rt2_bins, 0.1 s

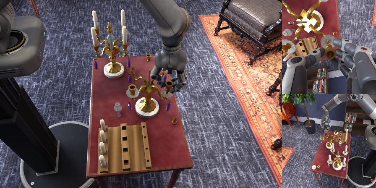R 641 -160 286, 7 -1 -100, 96 -28 7, 24, tips 0 -22 175, 30 18 177, 0 25 178, -30 17 177. Base. Camera 421 -699 917, 12 62 -78, 98 -17 2

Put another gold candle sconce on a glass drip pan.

0 129 130 124 128 128 128 240 128 128 128 128 128 128 128 128 128 128 128 128 128 128 128
